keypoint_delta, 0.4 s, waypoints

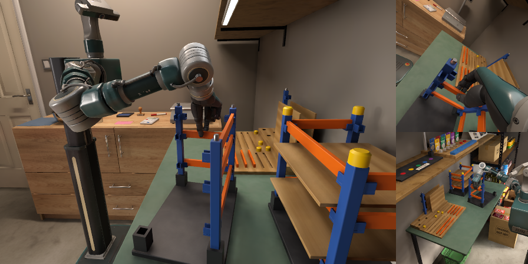R 7 198 612, -1 100 5, 26 -5 96, 3, tips 14 37 124, 23 55 125, 6 55 125, -10 43 56, -22 42 51. Base. Camera 400, -1 31 95, 100 2 0

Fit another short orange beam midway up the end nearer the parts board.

R500500500499500496501500505t500499500i500501500m500501500r500500500l500500500 B500500500
